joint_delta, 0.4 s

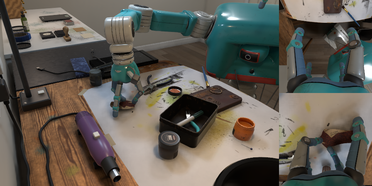R joints 97 73 -75 62 -76 93 -71, 597 -451 9, 1 10 -100, -13 -99 -10, 20, tips 0 -18 121, 84 0 118, 0 15 119, -85 0 117. L joints 147 23 -77 52 -52 112 -20, 416 -39 277, 0 0 -100, 0 -100 0, 126, tips 0 73 123, 73 0 123, 0 -73 123, -73 0 123. Torso joints 168. Camera 1125 -276 369, -83 -22 -52, -26 96 1

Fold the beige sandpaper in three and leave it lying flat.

R495502504500510497497510t500495501i508500495m500508504r494500496 L501499500497500501499500
